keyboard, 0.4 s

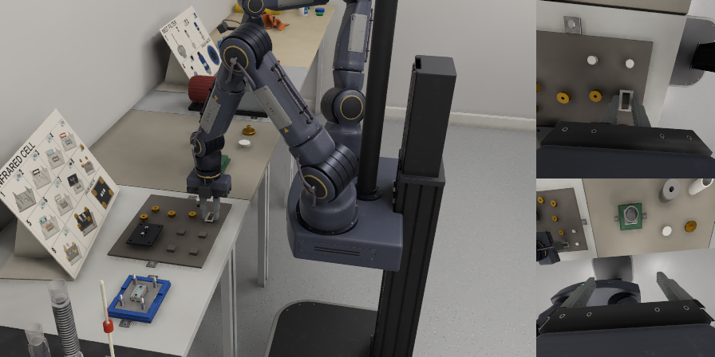R -39 587 1603, 0 100 0, 20 0 98, 110. L -148 877 1332, 0 100 0, 98 0 -20, 22. Base. Camera 900, 1 50 87, 100 -1 0

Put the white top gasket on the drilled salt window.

L> a16 r35 s38 x3
